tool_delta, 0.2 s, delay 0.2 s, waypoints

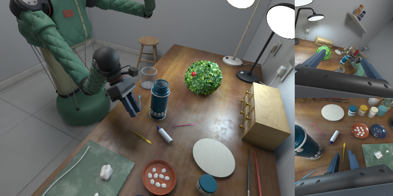R -24 417 392, 49 77 -41, -34 -26 -90, 28. L 85 121 1043, 36 7 -93, -86 -37 -36, 110. Camera 530, 3 66 75, 100 -5 0

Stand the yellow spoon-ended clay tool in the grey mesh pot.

R465496544508477535500 L500499501500500500500
